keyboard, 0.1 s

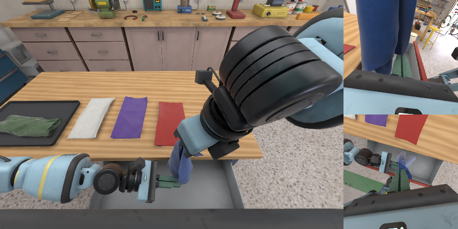R 43 274 142, -24 96 15, 87 14 48, 3. L 17 473 118, 96 28 0, 0 0 -100, 2. Base. Head 0 49. Camera 1355, 0 75 66, 100 0 0

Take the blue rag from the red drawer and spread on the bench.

R> z3 L> x2
